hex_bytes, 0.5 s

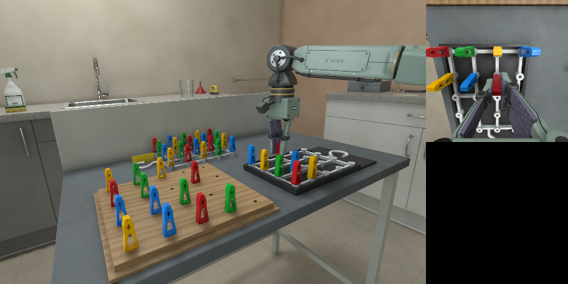R 188 205 640, 0 100 0, -50 0 87, 12. Camera 281, -1 27 96, 100 4 0

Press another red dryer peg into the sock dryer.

8008048B5800800800F06
